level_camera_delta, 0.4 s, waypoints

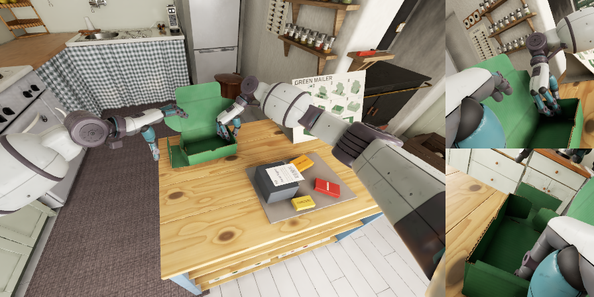R 20 530 597, -2 99 -15, -96 -6 -27, 4, tips 21 28 152, 29 52 151, 7 54 151. L -189 408 468, 43 87 23, -47 43 -77, 119, tips 21 36 138, 30 -150 140, 6 -150 140. Base. Head -13 45. Camera 573, 0 71 70, 100 0 0

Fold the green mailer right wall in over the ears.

R500502500500500500496t501526493i499488494m501493495 L520481503525539524500t499501499i500500500m500500500 B500500500
